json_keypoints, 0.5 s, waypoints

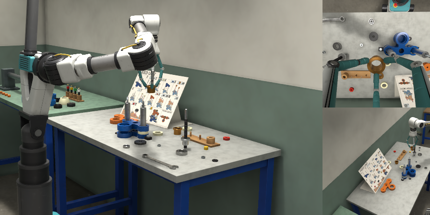R 498 -251 272, 0 -1 -100, 49 87 0, 41, tips 0 -27 199, 24 14 199, -23 14 199. Base. Camera -815 -2115 644, 58 79 -21, 81 -59 1
{"arm": {"points": [497.1, -250.5, 392.0, 482.7, -278.1, 272.1, 512.8, -224.6, 271.8], "thumb": [0.0, -26.9, 198.6], "index": [23.8, 13.8, 198.8], "middle": [-23.2, 13.7, 198.9]}, "base": [0.0, 0.0, 0.000]}

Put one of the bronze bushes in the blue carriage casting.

{"arm": {"points": [501.5, -180.4, 336.2, 490.7, -200.8, 216.2, 513.5, -160.3, 216.3], "thumb": [0.0, -14.9, 195.5], "index": [7.5, 4.2, 193.4], "middle": [-7.1, 3.9, 193.4]}}
